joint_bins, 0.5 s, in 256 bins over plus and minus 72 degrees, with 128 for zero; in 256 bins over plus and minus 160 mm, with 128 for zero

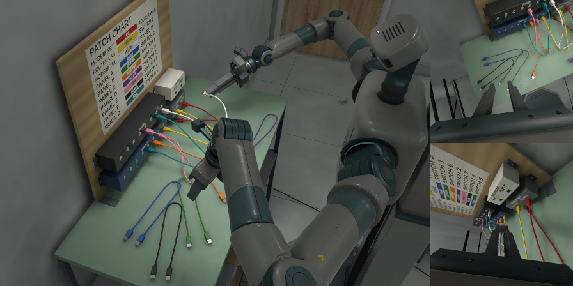R joints 86 70 -100 118 -89 10 -111, 644 -221 163, 59 72 -37, -8 -40 -91, 12. L joints 129 73 -105 135 -82 83 -134, 473 336 258, 35 -10 -93, -26 -96 1, 36. Torso joints 633. Base. Camera 210 977 1054, 24 -70 -67, -94 -34 2

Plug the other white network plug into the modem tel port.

78 122 182 119 187 137 63 0 128 128 128 128 128 128 128 72 128 128 128 128
